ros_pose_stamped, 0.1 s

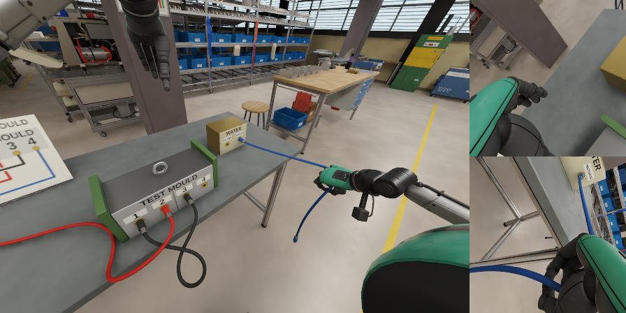R 366 -481 881, 21 -36 -91, 90 43 4, 0, tips 17 40 106, 20 48 107, 6 45 62, -10 43 56, -22 42 51. L 614 -19 1208, 0 0 -100, -100 0 0, 96, tips 15 12 123, 21 -106 124, 4 -106 125, -13 -107 122, -28 -104 102. Base. Camera 138 -31 1312, 73 -29 -62, -34 -94 4
right_pose: {position: {x: 0.3661, y: -0.4807, z: 0.8811}, orientation: {x: 0.527, y: 0.822, z: -0.098, w: 0.191}}
right_gripper: {position: 0.0000}
right_thumb: {thumb_x: 0.0168, thumb_y: 0.0399, thumb_z: 0.1059}
right_index: {index_x: 0.0197, index_y: 0.0479, index_z: 0.1073}
right_middle: {middle_x: 0.0061, middle_y: 0.0450, middle_z: 0.0624}
right_ring: {ring_x: -0.0102, ring_y: 0.0433, ring_z: 0.0561}
right_little: {little_x: -0.0218, little_y: 0.0420, little_z: 0.0514}
left_pose: {position: {x: 0.6136, y: -0.0194, z: 1.2084}, orientation: {x: 0.707, y: -0.707, z: -0.001, w: 0.001}}
left_gripper: {position: 0.0960}
left_thumb: {thumb_x: 0.0151, thumb_y: 0.0120, thumb_z: 0.1231}
left_index: {index_x: 0.0211, index_y: -0.1057, index_z: 0.1242}
left_middle: {middle_x: 0.0040, middle_y: -0.1062, middle_z: 0.1253}
left_ring: {ring_x: -0.0125, ring_y: -0.1069, ring_z: 0.1215}
left_little: {little_x: -0.0281, little_y: -0.1044, little_z: 0.1022}
base: {forward: 0.0000, left: 0.0000, turn_left: 0.000}

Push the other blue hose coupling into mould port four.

right_pose: {position: {x: 0.3721, y: -0.4753, z: 0.9320}, orientation: {x: 0.550, y: 0.815, z: -0.062, w: 0.172}}
right_thumb: {thumb_x: 0.0211, thumb_y: 0.0608, thumb_z: 0.0908}
right_index: {index_x: 0.0249, index_y: 0.0289, index_z: 0.0900}
right_middle: {middle_x: 0.0061, middle_y: 0.0450, middle_z: 0.0626}
right_ring: {ring_x: -0.0107, ring_y: 0.0428, ring_z: 0.0553}
right_little: {little_x: -0.0214, little_y: 0.0415, little_z: 0.0512}
left_pose: {position: {x: 0.6129, y: -0.0200, z: 1.2093}, orientation: {x: 0.707, y: -0.707, z: 0.000, w: 0.000}}
